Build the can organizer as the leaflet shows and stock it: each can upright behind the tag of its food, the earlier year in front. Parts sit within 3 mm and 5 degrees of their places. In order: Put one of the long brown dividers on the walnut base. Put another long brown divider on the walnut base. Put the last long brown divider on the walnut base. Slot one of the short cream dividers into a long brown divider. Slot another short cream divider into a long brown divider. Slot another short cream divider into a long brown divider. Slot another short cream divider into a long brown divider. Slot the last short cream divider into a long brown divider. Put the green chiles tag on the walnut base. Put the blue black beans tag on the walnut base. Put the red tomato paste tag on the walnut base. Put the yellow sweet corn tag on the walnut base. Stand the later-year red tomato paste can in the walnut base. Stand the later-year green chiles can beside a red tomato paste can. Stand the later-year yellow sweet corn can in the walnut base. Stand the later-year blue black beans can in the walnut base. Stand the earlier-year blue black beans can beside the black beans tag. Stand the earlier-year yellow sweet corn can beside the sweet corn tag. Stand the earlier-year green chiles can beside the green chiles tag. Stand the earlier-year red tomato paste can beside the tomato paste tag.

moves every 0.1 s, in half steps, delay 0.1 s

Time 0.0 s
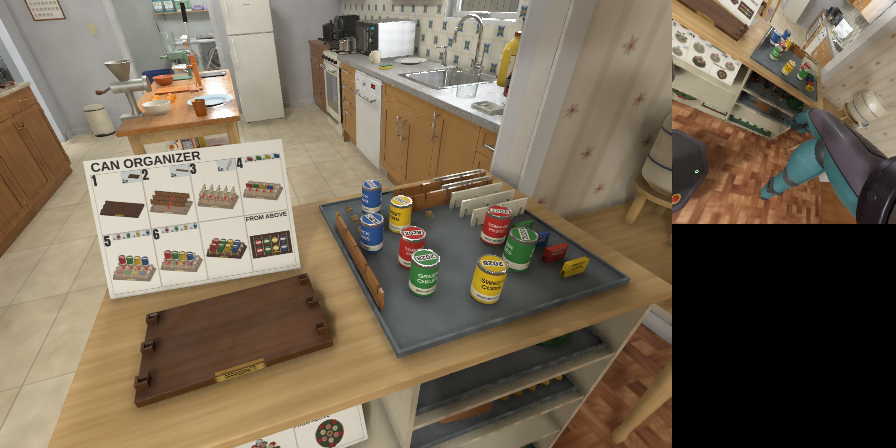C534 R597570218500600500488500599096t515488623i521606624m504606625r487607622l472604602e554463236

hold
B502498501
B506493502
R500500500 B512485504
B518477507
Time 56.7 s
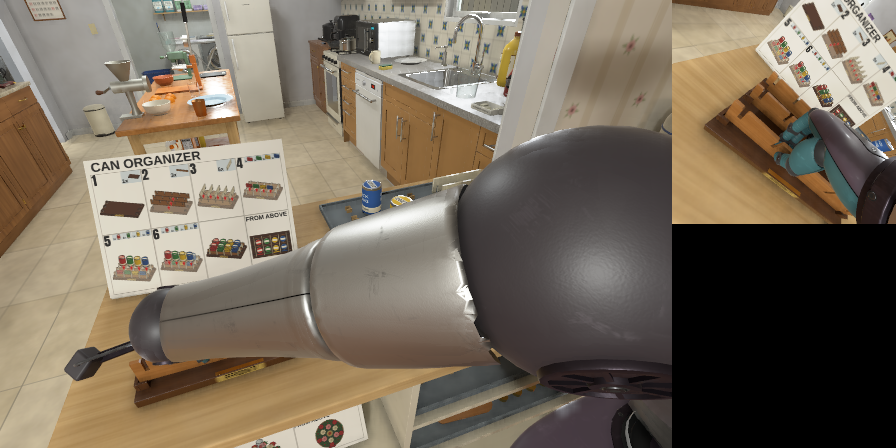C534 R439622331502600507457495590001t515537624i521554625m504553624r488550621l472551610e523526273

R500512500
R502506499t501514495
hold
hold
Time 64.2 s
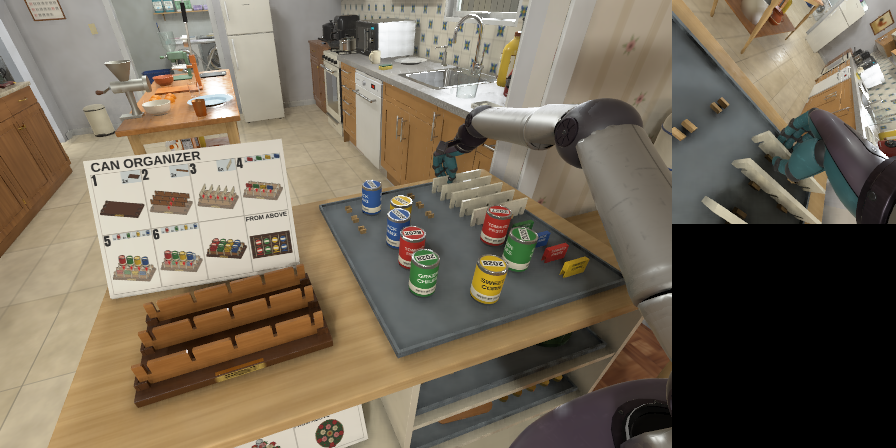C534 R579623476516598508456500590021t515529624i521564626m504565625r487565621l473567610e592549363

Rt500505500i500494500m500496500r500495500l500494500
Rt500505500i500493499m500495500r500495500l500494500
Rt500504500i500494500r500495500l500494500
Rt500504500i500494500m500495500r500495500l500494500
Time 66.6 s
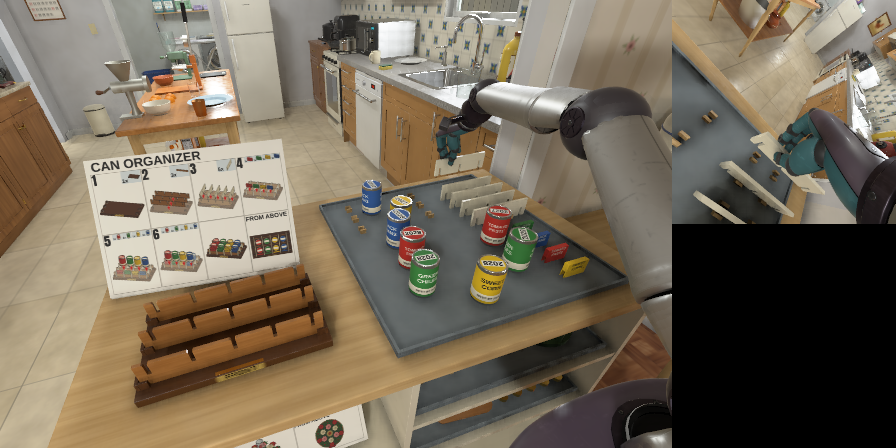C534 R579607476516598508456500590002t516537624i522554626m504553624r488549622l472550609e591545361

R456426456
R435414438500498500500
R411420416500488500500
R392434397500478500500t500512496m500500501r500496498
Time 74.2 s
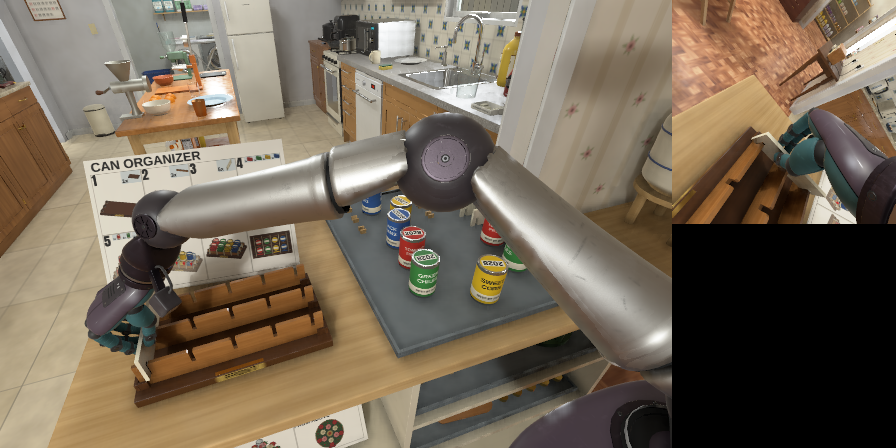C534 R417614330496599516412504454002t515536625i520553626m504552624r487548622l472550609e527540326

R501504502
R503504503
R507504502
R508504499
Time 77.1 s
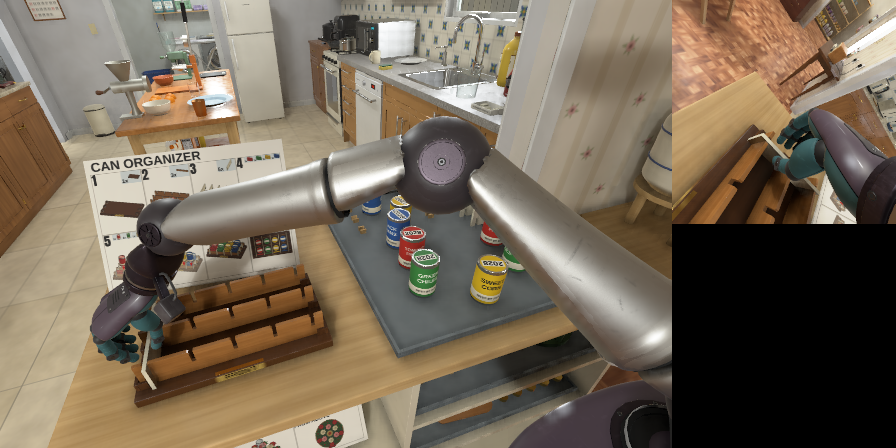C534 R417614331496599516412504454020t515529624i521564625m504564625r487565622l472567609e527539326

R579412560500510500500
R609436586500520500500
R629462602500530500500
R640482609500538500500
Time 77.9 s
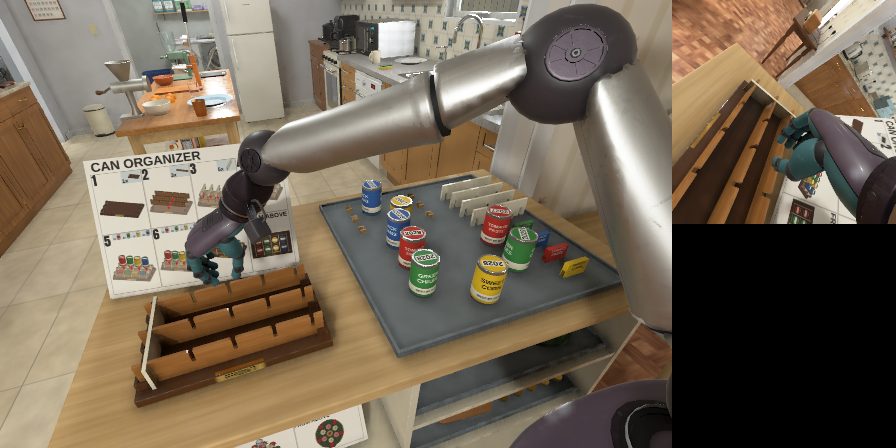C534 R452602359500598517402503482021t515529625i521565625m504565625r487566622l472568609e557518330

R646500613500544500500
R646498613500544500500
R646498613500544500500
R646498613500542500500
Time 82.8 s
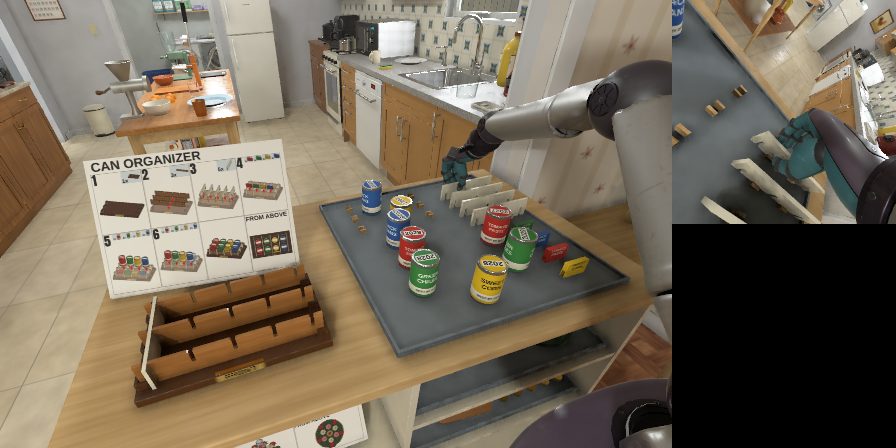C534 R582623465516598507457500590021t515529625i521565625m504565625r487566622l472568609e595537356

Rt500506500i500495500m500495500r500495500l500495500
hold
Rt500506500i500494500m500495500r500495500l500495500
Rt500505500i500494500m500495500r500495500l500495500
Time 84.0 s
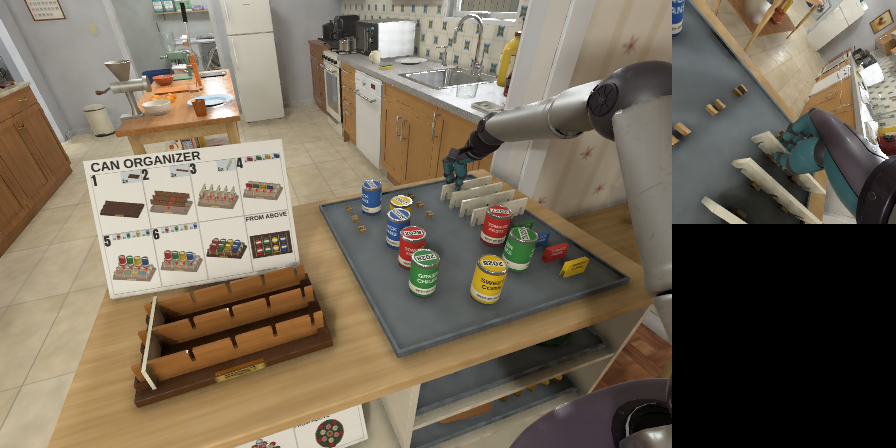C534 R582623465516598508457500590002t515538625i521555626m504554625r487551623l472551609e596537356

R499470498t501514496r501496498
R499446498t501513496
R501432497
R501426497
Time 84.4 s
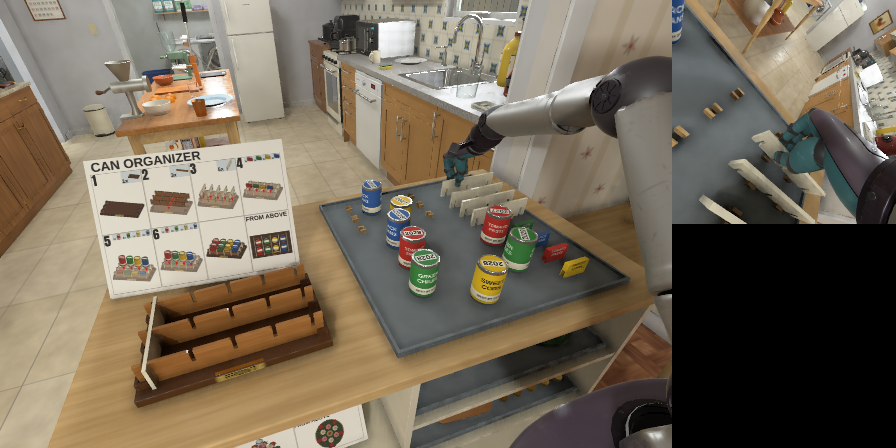C534 R582617465516598508457500590002t515538625i521555626m504554625r487550622l473551609e595534355

R501430497
R499450498
R499470498
R499486498
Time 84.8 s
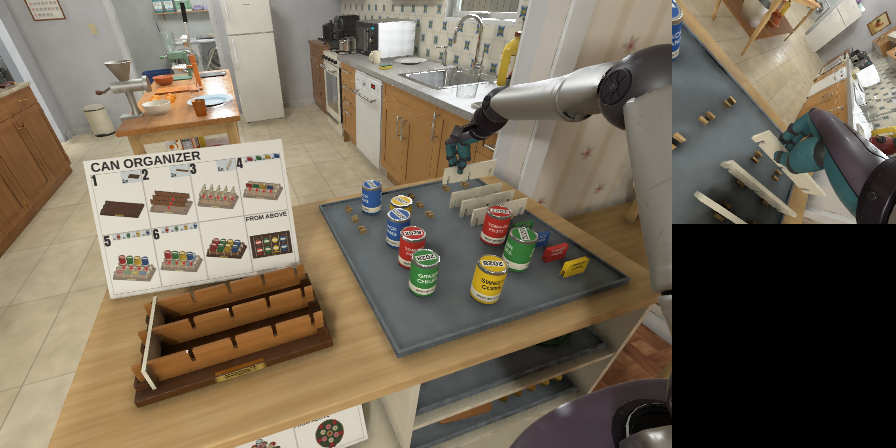C534 R582608465516598508457500590002t515538625i521555626m504554625r487550622l473551609e595531353

hold
hold
hold
R489476487
R475454475
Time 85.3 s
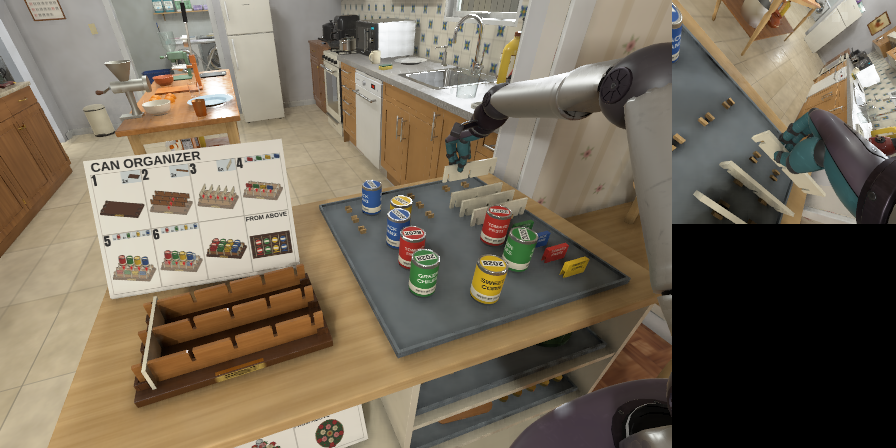C534 R582608465516598508457500590002t515538625i521555626m504554625r487550622l473551609e595531352

R448434452500496500500
R424430431500492500500
R400442411500482500500
R382456394500470500500
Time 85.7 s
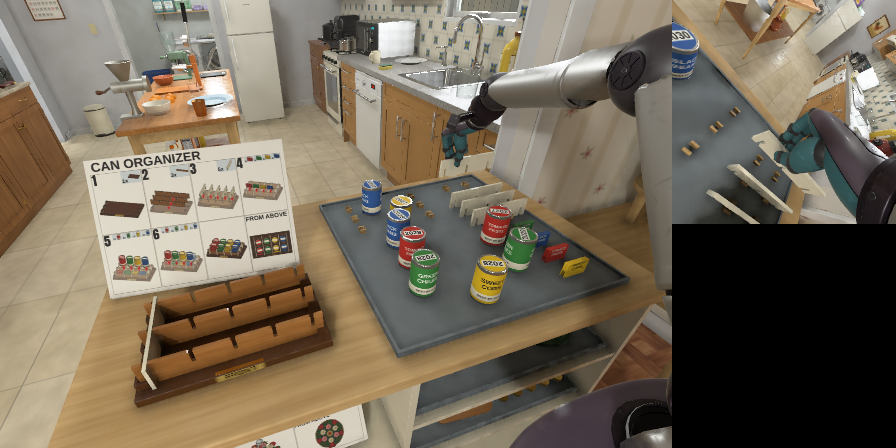C534 R575599458515598508455500589002t515538625i521555626m504554625r487550622l473551609e591522345

R373474385499460498500
R366486378497454499500t500513496
R364494377497452499500
R364498377498450501500
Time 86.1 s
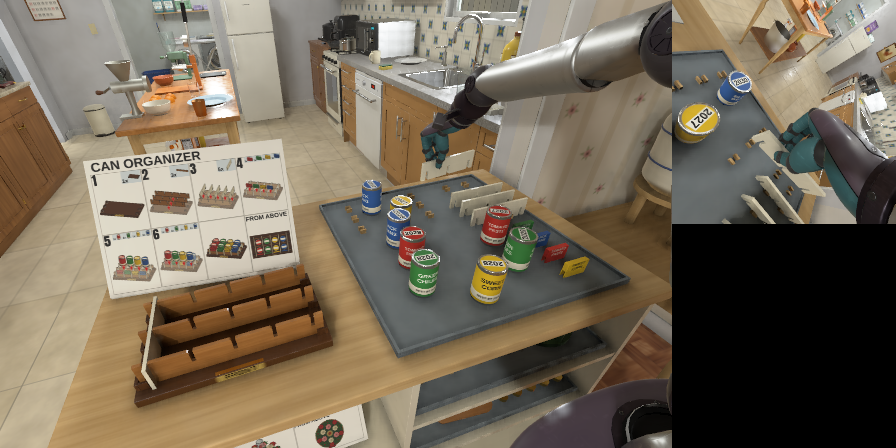C534 R555595441514598511438500578002t515538625i521555626m504554625r487550622l473551609e589513334

R364498377500450500500
R366498376500450500500
R366498376498450501500
R364498377498450501500
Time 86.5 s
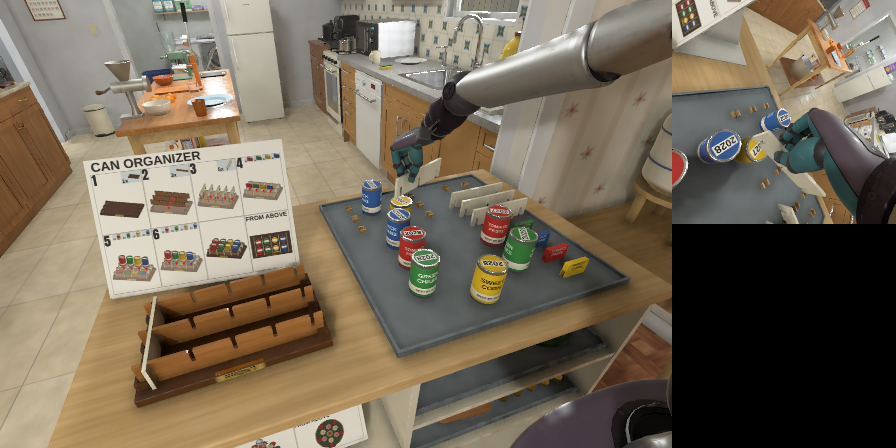C534 R534595423511598514420501560002t515538625i521555626m504554625r487550622l473551609e588509328

R364498377498450501500
R364498377500450500500
R366498376499452498500
R366498378499452498500
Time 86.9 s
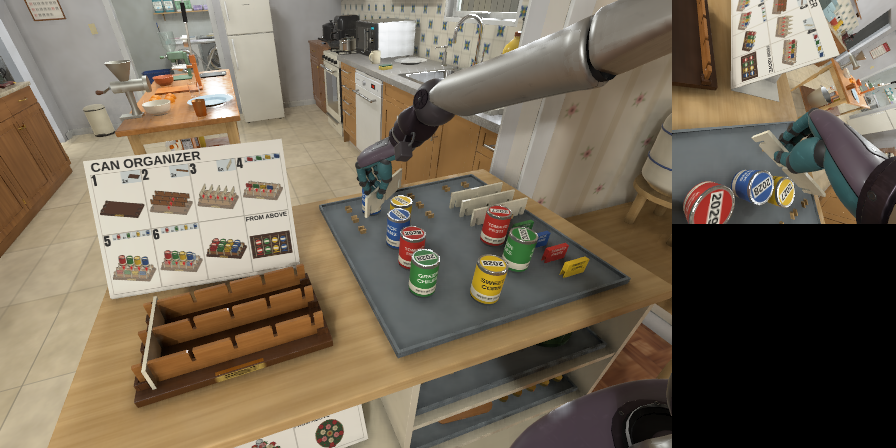C534 R513595405507598516407501536002t515538625i521555626m504554625r487550622l473551609e586507326

R366498378497452499500
R366498378498450501500t499513495m501499500
R366498378498450501500
R366498378498450501500
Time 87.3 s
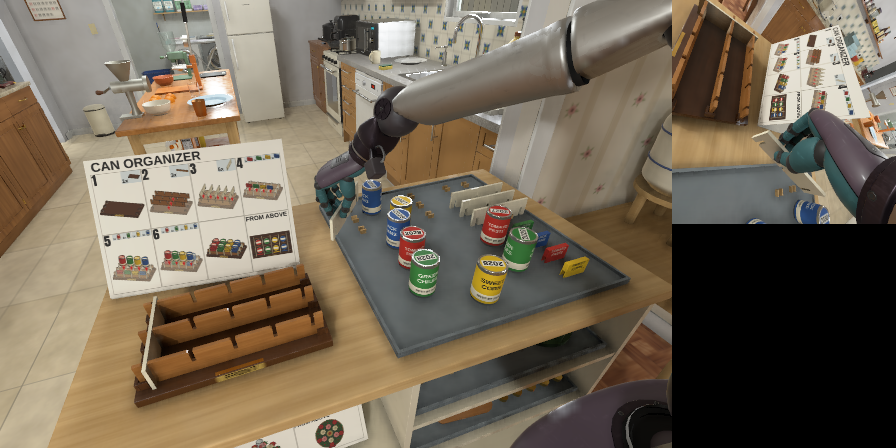C534 R492595386504598517401502512002t515538625i521556626m504554625r487550622l473551609e580508327

R366498378500452500500
R366498378500452500500
R366498378500452500500
R366498378498450501500
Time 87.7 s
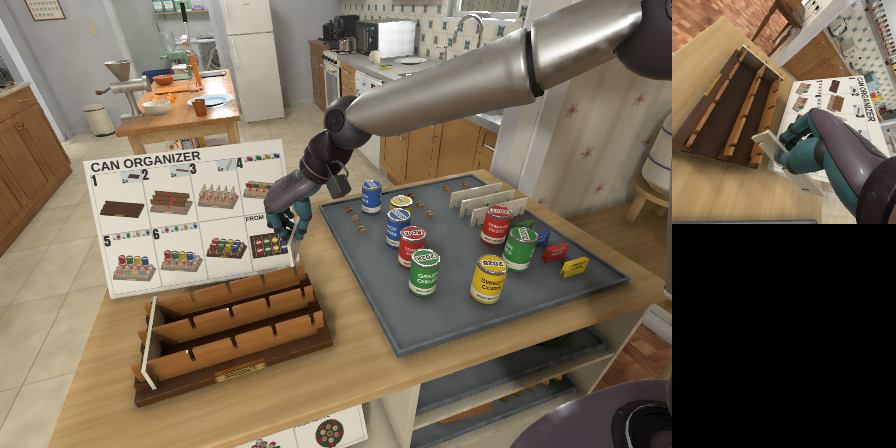C534 R471595368500598517401503486002t515538625i521555626m505554625r487550622l473551609e570512330

R367500380498450501500
R369502382498452501500
R378510389501462502500
R392520399501472502500
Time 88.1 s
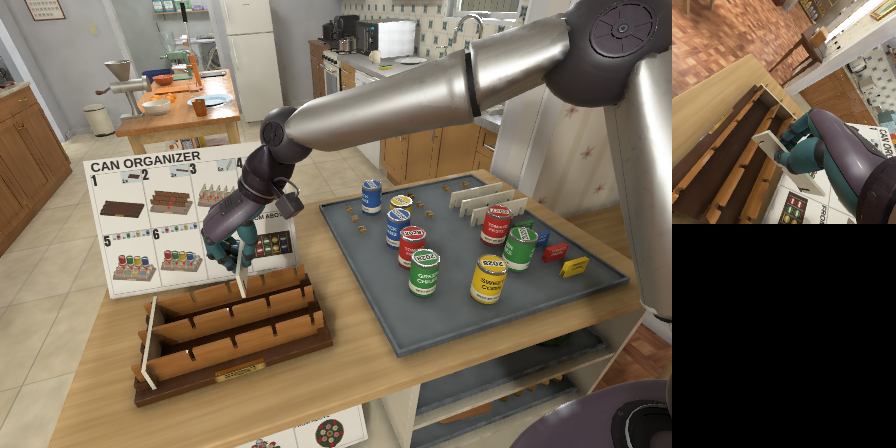C534 R450595350496599516408503461002t515538625i521555626m505554625r487550622l473551609e556520332

R413534417501482502500
R432546436
R456552458
R472546474
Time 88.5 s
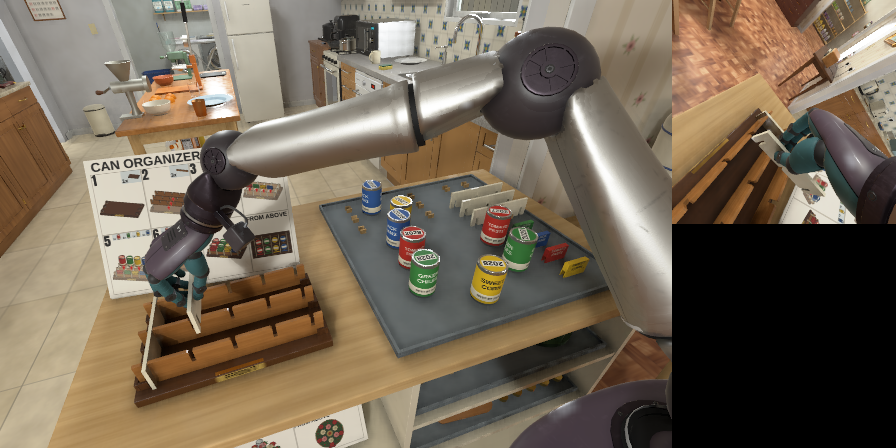C534 R436601338494599516413503452002t515538625i521555626m505554625r487550622l473551609e545526331

R489532485
hold
R501506496
hold
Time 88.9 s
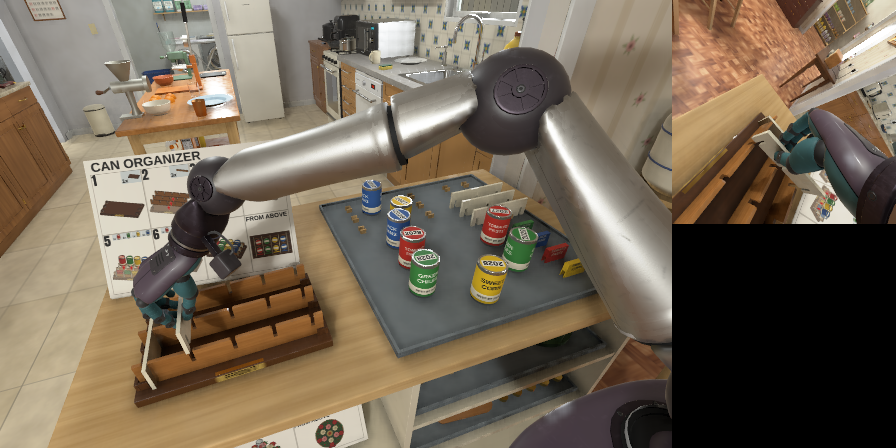C534 R433606336494599515413502451002t515538625i521555626m505554625r487550622l473551609e543528331

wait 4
R504498501
hold
hold
hold
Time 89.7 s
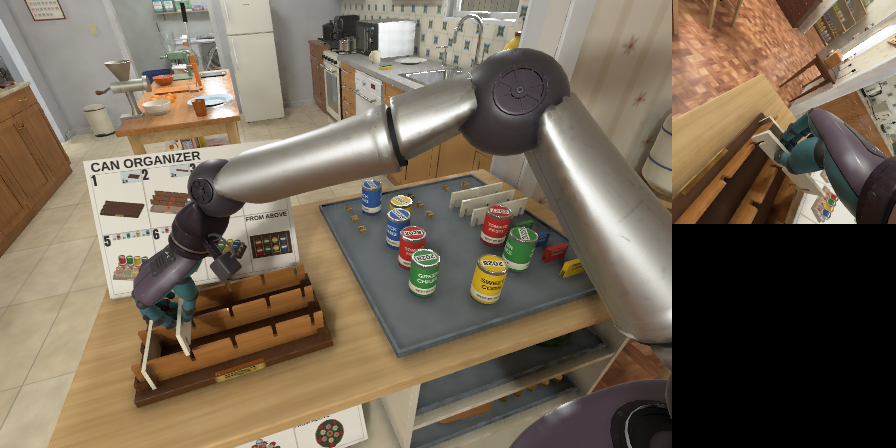C534 R433606336494599515413502451002t515538625i521555626m505554625r487550622l473551609e543528331

R504500499
R504506499501502502500
R504512499
R502518499
R502522499
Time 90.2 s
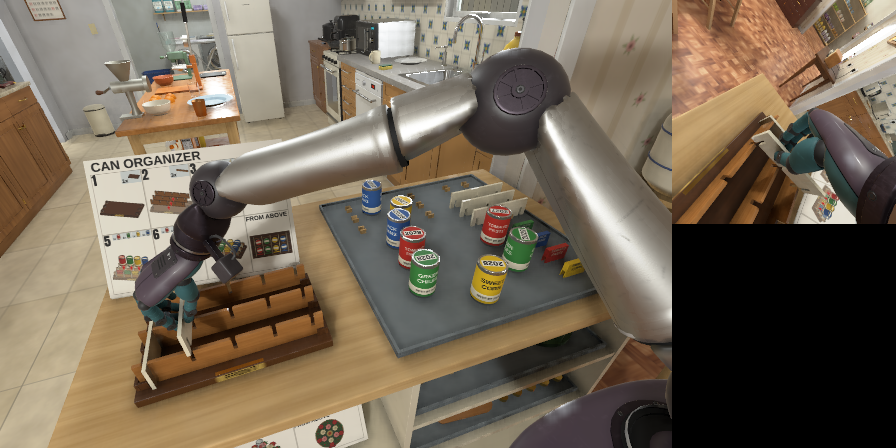C534 R433607335494599516412502452002t515538625i521555626m505554625r487550622l473551609e543528332

R502526499
R502526499
R504524499
R504516499
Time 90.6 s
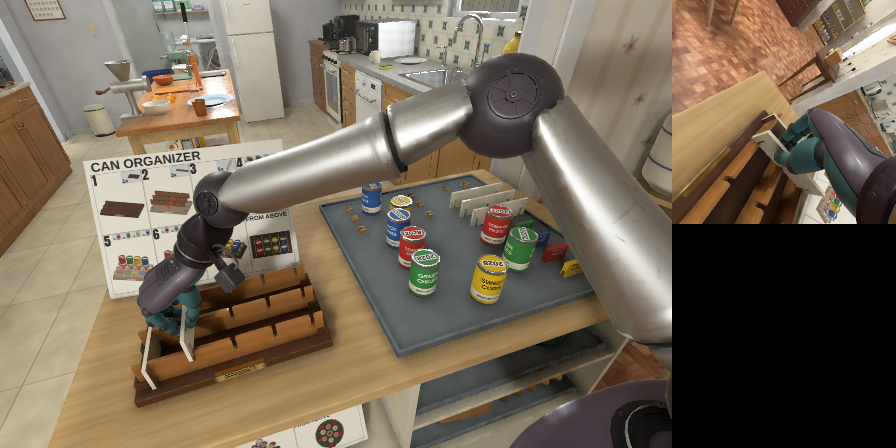C534 R433611336493599516412502452002t515538625i521555626m505554625r487550622l473551609e542529333

hold
hold
hold
hold
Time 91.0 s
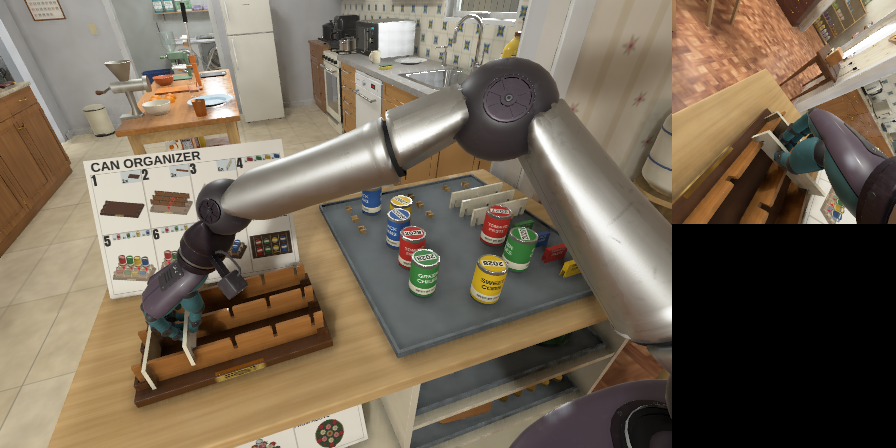C534 R433613336493599516412502452002t515538625i521555626m505554625r487550622l473551609e542530333

R502502499
R502504499500498500500
R501506497
R503506495
R501506497
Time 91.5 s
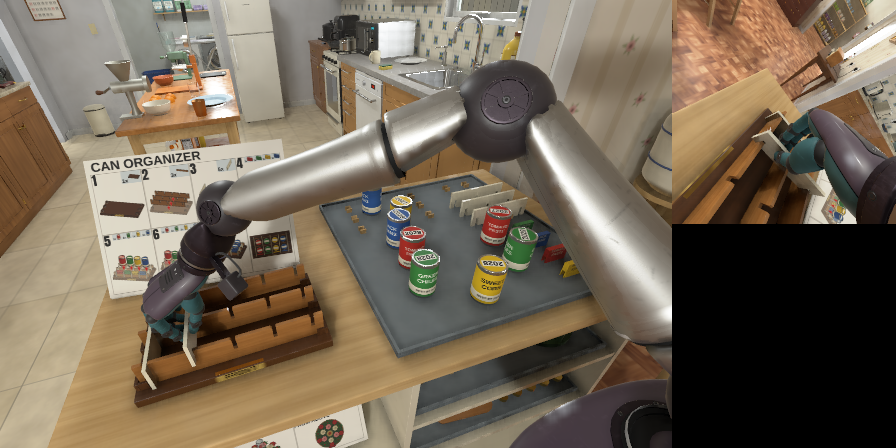C534 R433614336493599516413502452002t515538625i521555626m505554625r487550622l473551609e541530333

R499506498
R501504502
R501502504
R505502503
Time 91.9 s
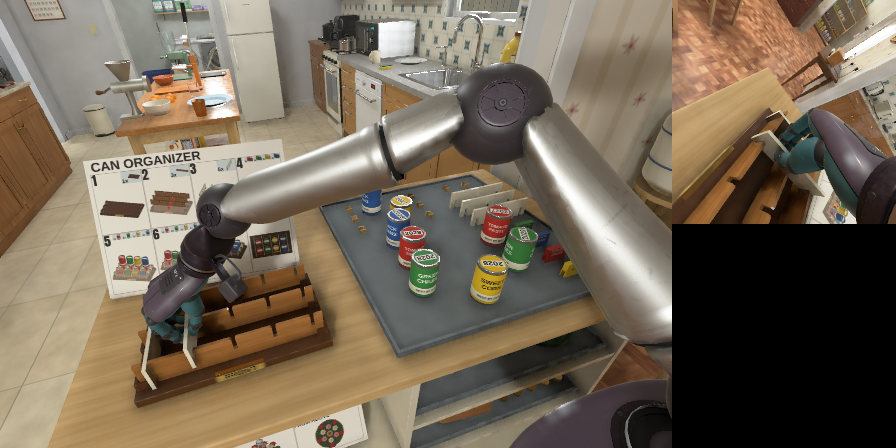C534 R433615336493599516413502451002t515538625i521555626m505554625r487550622l473551609e541531334

R506502500
R506506498
R503510497
R501516497
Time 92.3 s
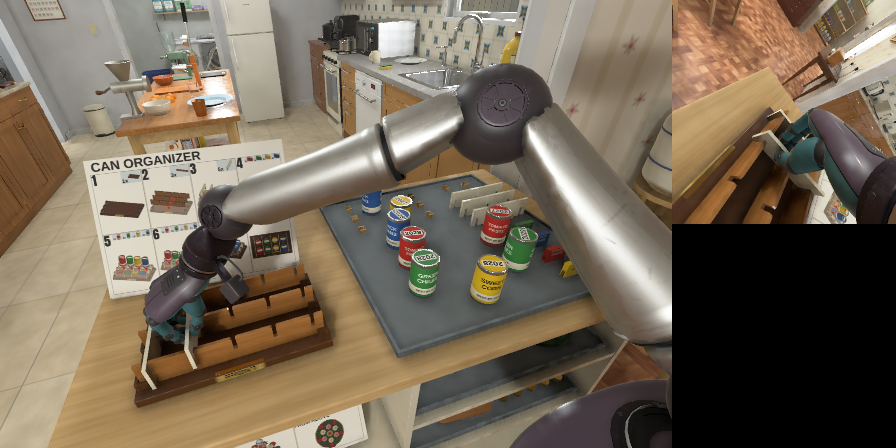C534 R433616336493599515413502451002t515538625i521555626m505554625r487550622l473551609e541531334

R501520497
R502520499
R502520499t500512496i500491497m499499499r501496498
R502514499
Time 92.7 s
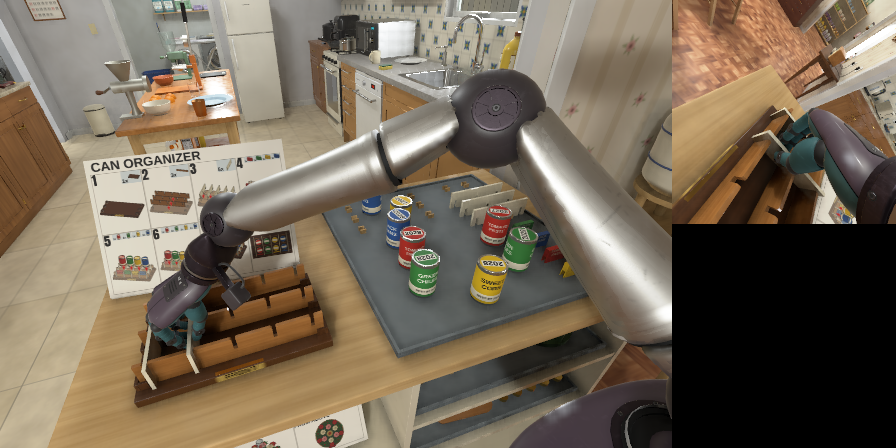C534 R433619336494599516413502451002t515538625i521555626m504554625r487550622l473551609e540533334

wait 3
Rt500506498i500496499r500498499
Rt501500500i499500500m501500500r500500501
Rt500498500i500502500m500502500r500502500l500502500
Rt500496500i500505500m500505500r500504500l500505500
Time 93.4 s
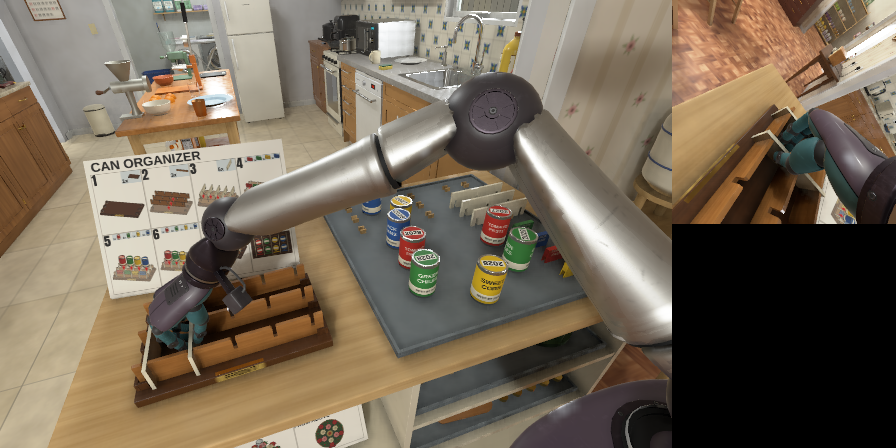C534 R433620336493599516413502451003t516537625i521556627m504554625r488550622l473551609e540533335

R504500499t499492499i500510500m499509500r500514499l499512500
Ri500508499m500507500r500513500l500510500
Rt500496500i500503499r500508500
Rr500503500l500505500
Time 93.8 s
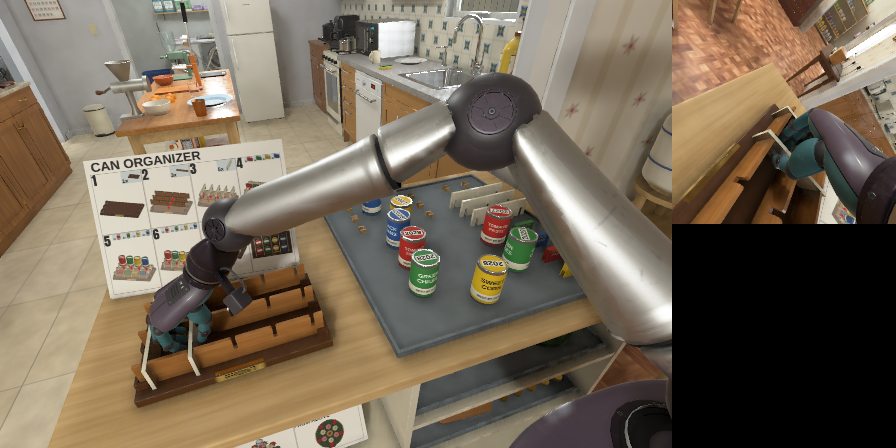C534 R433621336493599516413502451019t515530624i521565626m504562625r488563622l472562609e540533335

R502486499t500501501m500501501
R502468499t500501500l500503500
R507440502t500499500i499501500m500502501r500501500l500503500
R518412509r500501500
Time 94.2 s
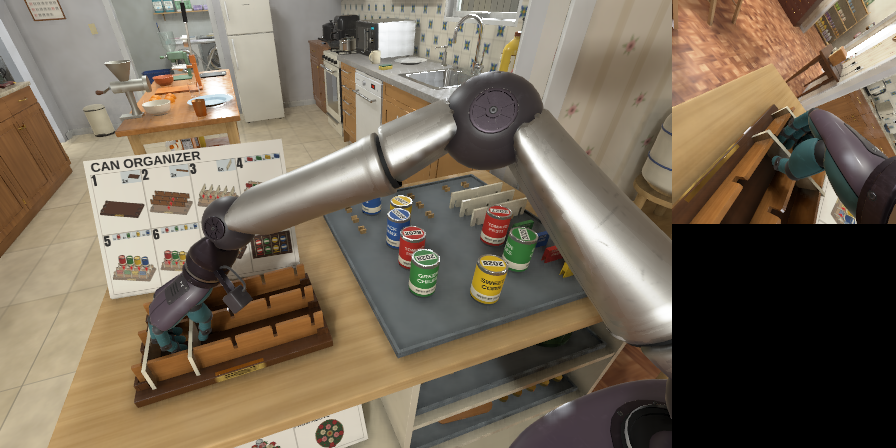C534 R433619336493599516413502451019t515530625i522564626m504563626r488564622l472566609e541532334

R543402528500504500500t500499500m500501500l500501500
R575408555500512500500
R606432578500522500500
R627458594500532500500
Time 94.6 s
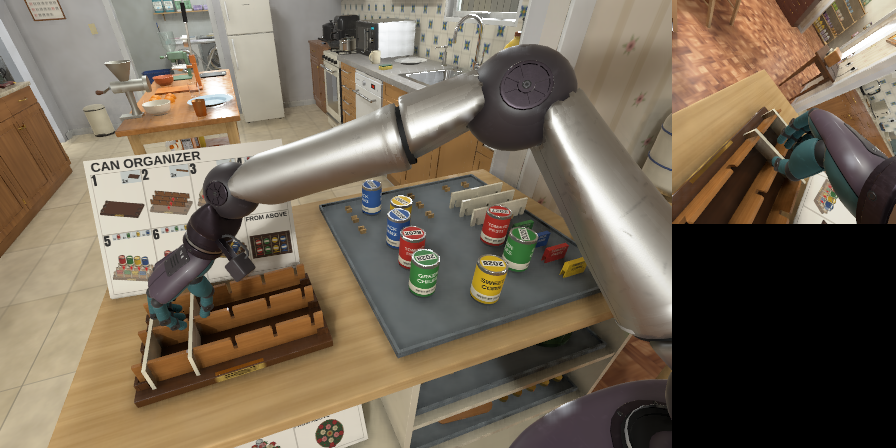C534 R440605341494599516411502454021t515529625i521565626m504565626r488565622l472567609e551523333

R638480601500540500500
R641492605500546500500
R643498606500548500500
R644500608500548500500e580456469
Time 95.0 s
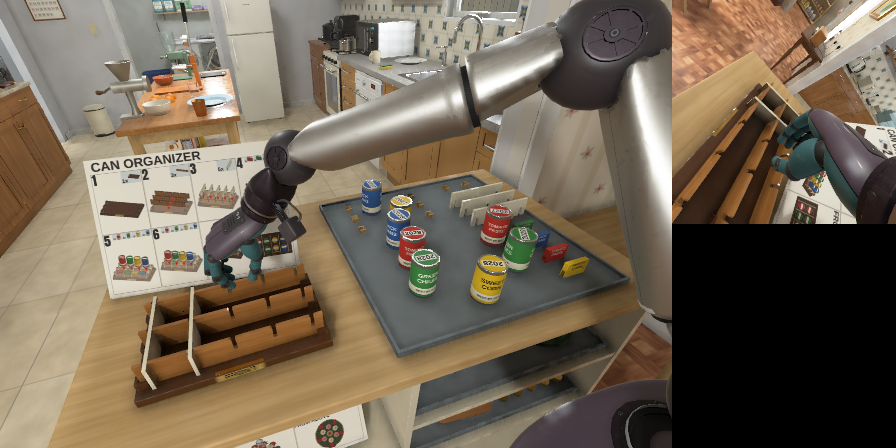C534 R460601356497599517404501473021t515529625i521565626m504565626r488565622l472567609e567515332

R644500608502548499500e574462469
R643498606502548499500e566468469
R644498608502548499500e561474473
R644498608500548500500
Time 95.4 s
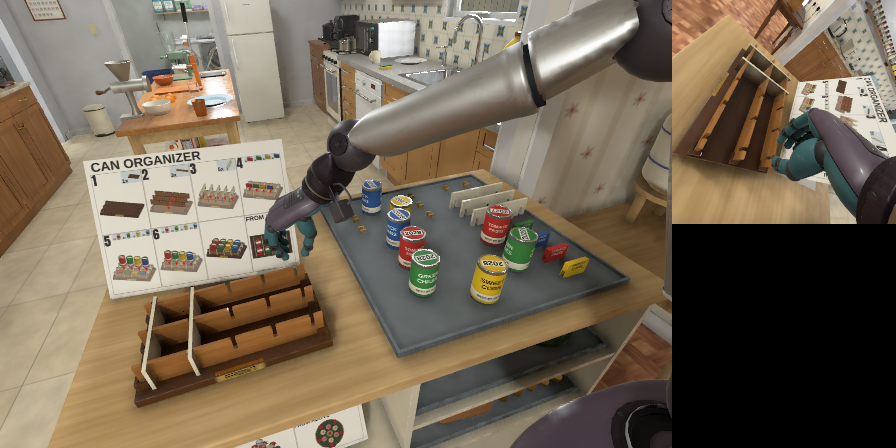C534 R481602373501598518400501498021t515529625i521565626m504565626r488565622l472567609e578509327

R646498607500548500500
R644498608500548500500
R644498608500548500500
R644500608500548500500
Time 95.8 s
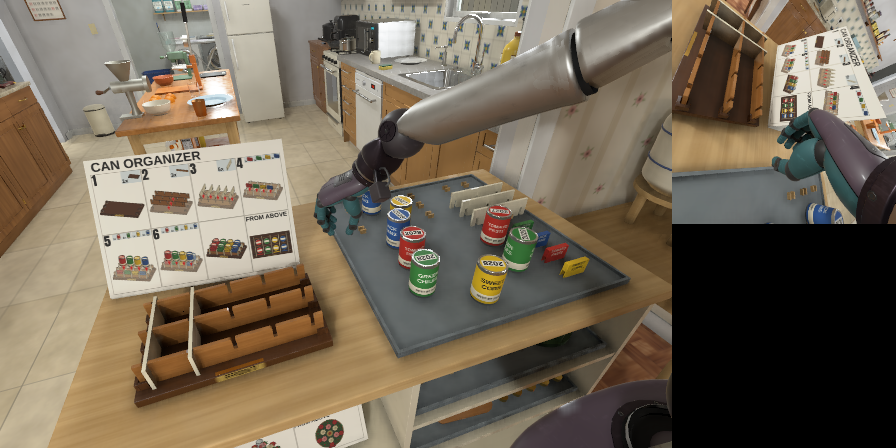C534 R503602390505598517403501524021t515529625i521565626m504565626r488565622l472567609e585507325

R644500608500548500500
R644498608502548499500
R644498608502548499500
R644498608502548499500
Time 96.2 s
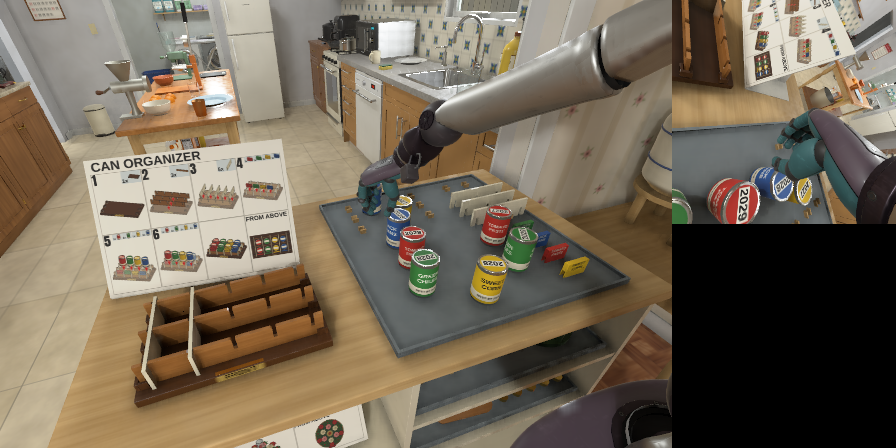C534 R525602406509599515412501547021t515529625i521565626m504565626r488565622l472567609e590507325

R644498608500548500500
R644498608500548500500
R644500608500548500500
R644498608502548499500
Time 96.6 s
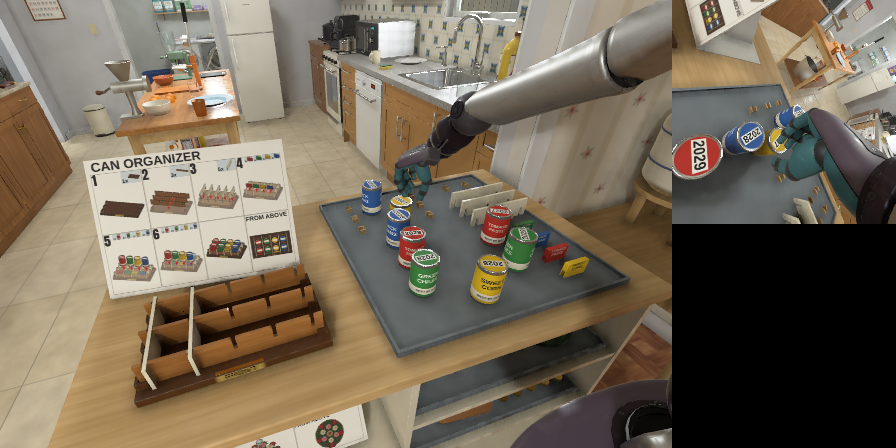C534 R546602423512599512427501568021t515529625i521565626m504565626r488565622l472567609e592509329

R643500606502548499500
R643498604503546501500
R635504600503542501500
R624512591502532499500
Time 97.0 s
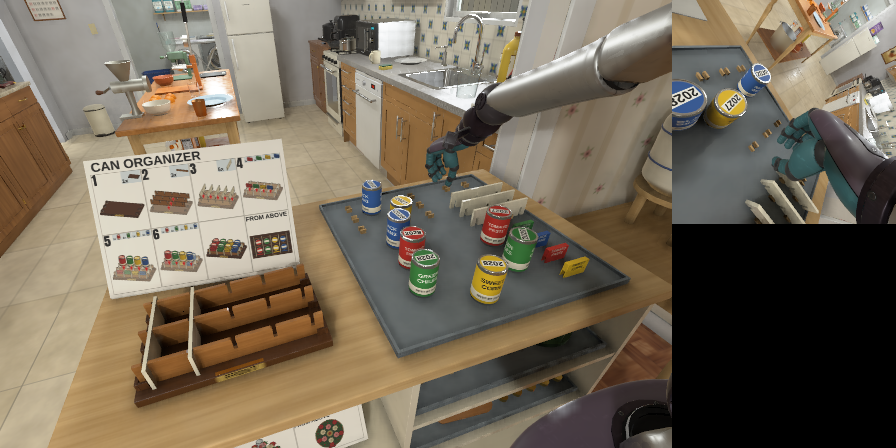C534 R568602440514599509446500584021t515529625i521565626m504565626r488565622l472567609e593514335

R604528577502522499500
R579544558
R555554538
R530554520
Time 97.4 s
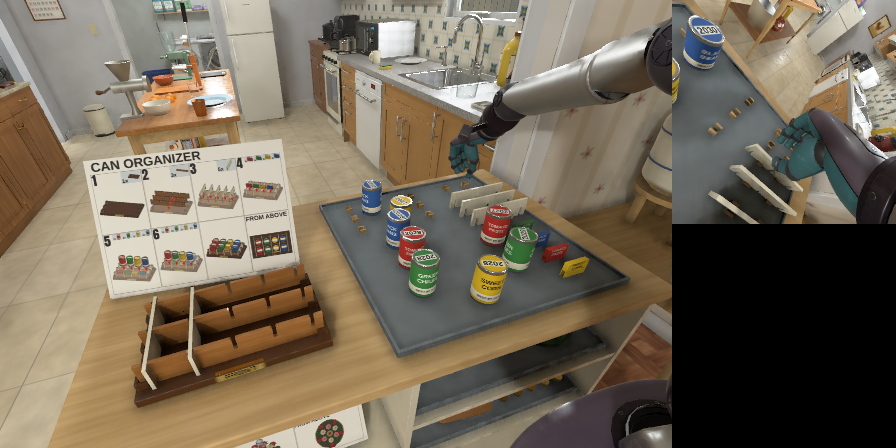C534 R584606452515599507456500590021t515529625i521565626m504565626r488565622l472567609e597521343

R513542508
hold
R501512497
hold
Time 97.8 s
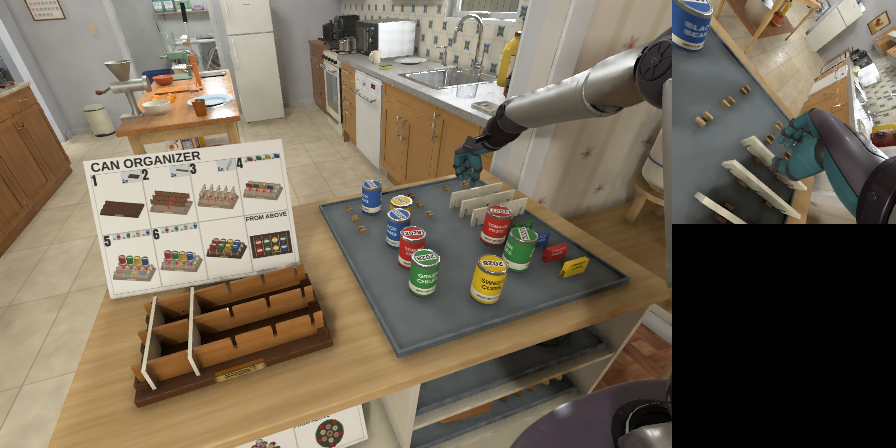C534 R586613454515599508457500590021t515529625i521565626m504565626r488565622l472567609e598524346

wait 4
R499498498
R497498499
hold
hold
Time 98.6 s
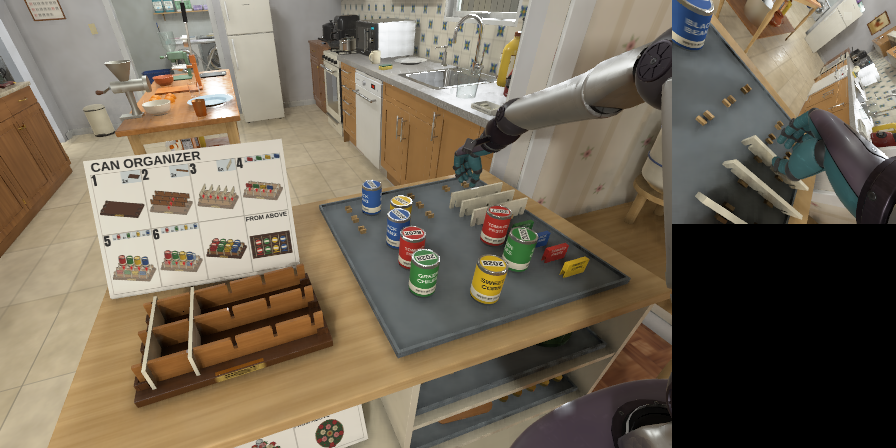C534 R586613454515598508457500590021t515529625i521565626m504565626r488565622l472567609e598524346

hold
hold
R501514497
R501530497
R501544496
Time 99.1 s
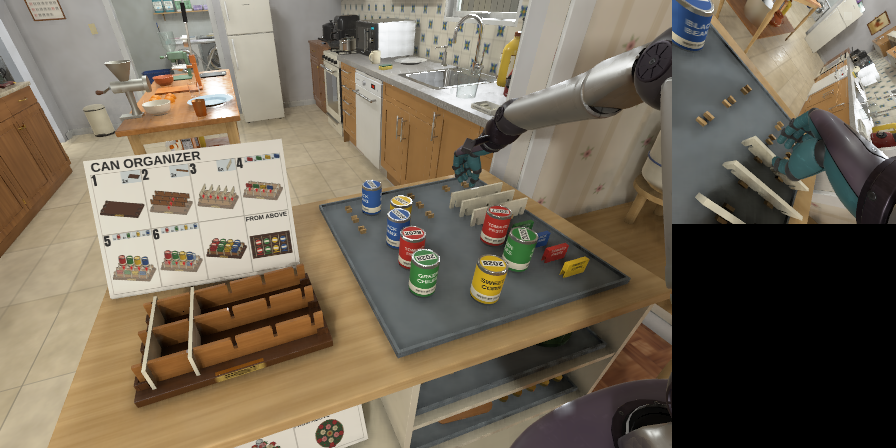C534 R586614454515598508457500590021t515529625i521565626m504565626r488565622l472567609e598524346

R499548498
R499542498
R499534498
hold
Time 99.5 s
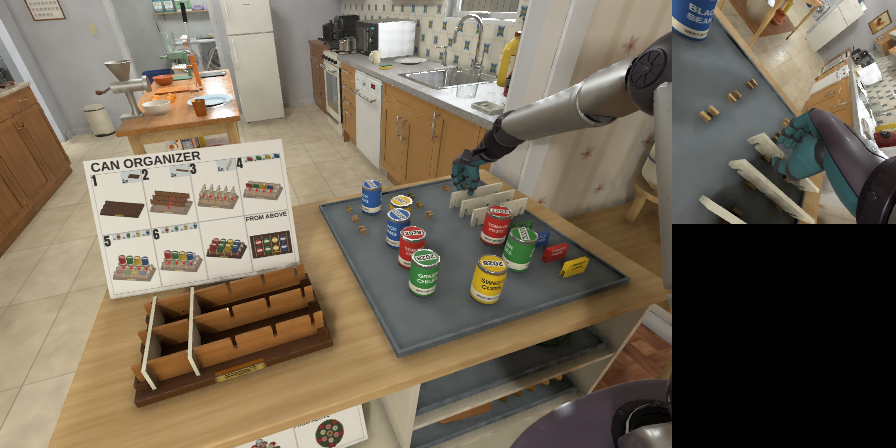C534 R586621454515598508457500590021t515529625i521565626m504565626r488565622l472567609e598527349

hold
R501504497
Rt500506500i500494500m500494500r500495500l500495500
hold
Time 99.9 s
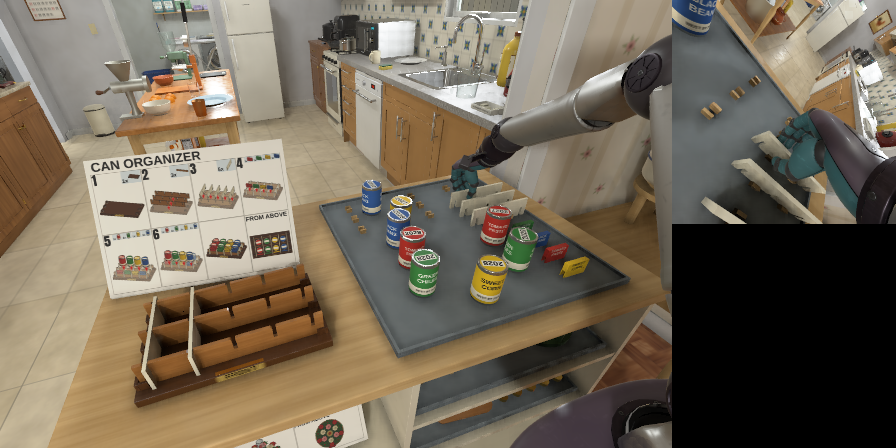C534 R586623453515598508457500590021t515529625i521565626m504564626r488565622l472567609e599528349

Rt500506500i500494500m500494500r500495500l500495500
Rt500506500i500494500m500494500r500494500l500495500
Rt500505500i500494500m500494500r500495500l500495500
Rt500506500i500494500m500494500r500494500l500495500
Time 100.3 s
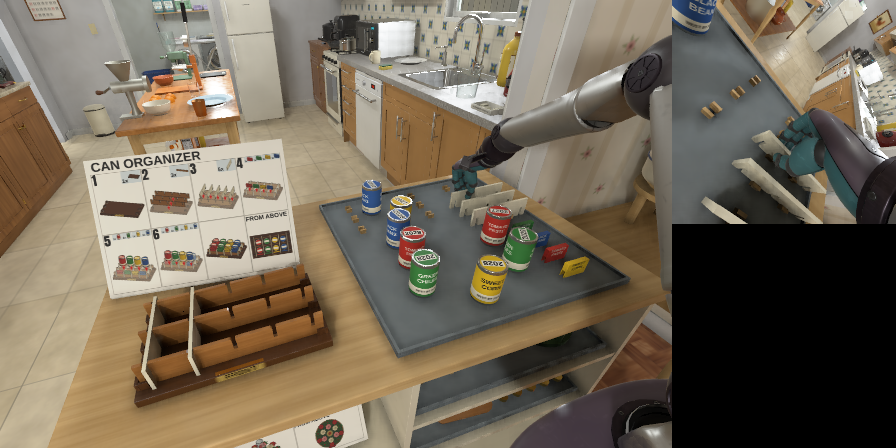C534 R586623453515598508457500590005t515536625i521557626m504556626r487558622l472560609e599528349

Rt500503499i500497499m500499499r500493500l501492500
Rt500508497i500496498m501499499
Rt501512495i500494497m501498498
R499498498t501513495r500498499
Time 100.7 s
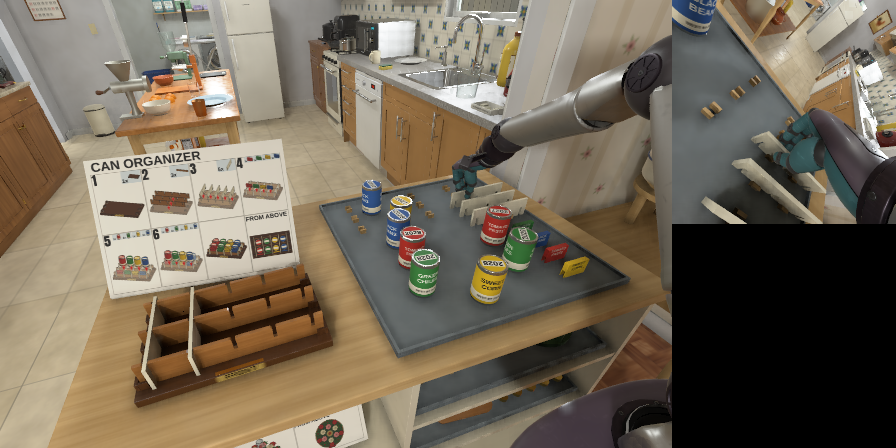C534 R586623453515598508457500590002t515537625i521556626m504554626r487551622l473552609e599528349

R499496498i500492497m500497498r500497499l500499500
R499484498
R499468498m500497499r501497499
R501446497
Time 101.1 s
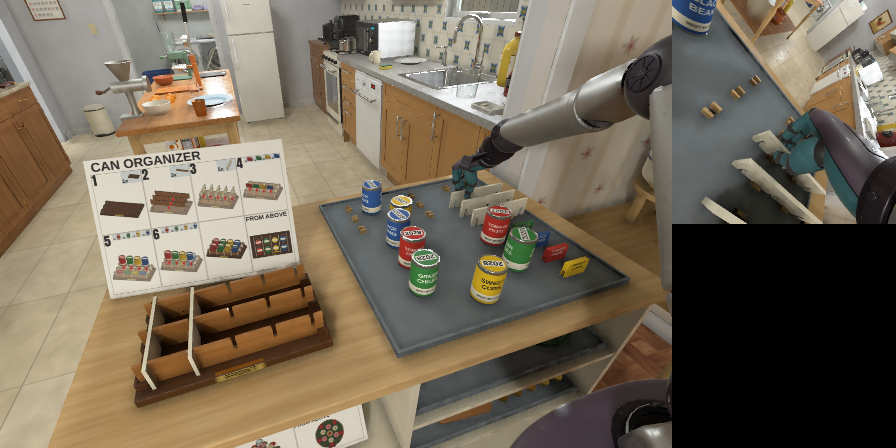C534 R586622454515598508457500590001t516538624i522555626m504554625r487550622l473551609e599527349

R501430497
R501426497
R499430498
R499450498
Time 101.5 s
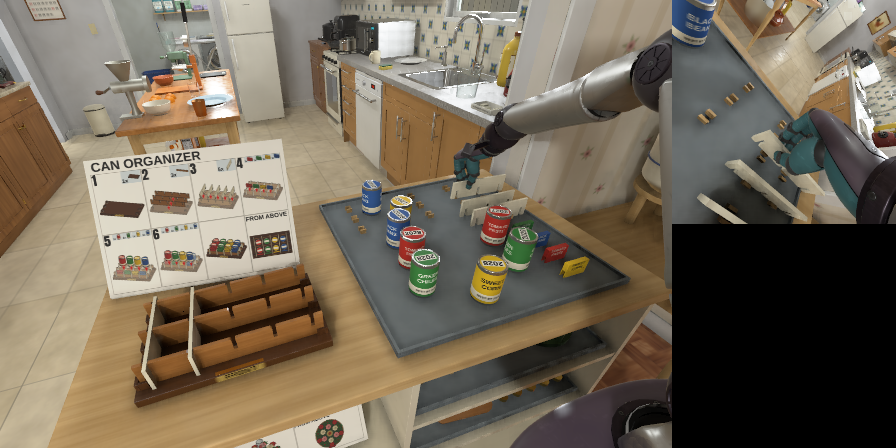C534 R586613453515599508457499590001t516538624i522555626m504553625r488550622l473551609e598523345

hold
R501488497
hold
hold
